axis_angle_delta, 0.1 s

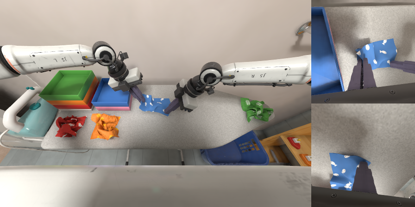R 409 -58 897, 0 45 -89, -100 -1 0, 0. L 459 70 927, 0 -36 -93, 0 -93 36, 3. Base. Head 0 55. Camera 141 1 1345, 58 0 -82, 0 -100 0

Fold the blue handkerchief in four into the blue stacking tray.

right position: 0.6 -1.1 -0.8; rotation: -0.98 0.12 -0.16 0.9; gripper: 0.0
left position: 0.1 -0.1 0.0; rotation: -0.30 0.95 -0.12 0.1; gripper: 0.0
base: 0.0 0.0 0.0
head: -0.1 -0.1
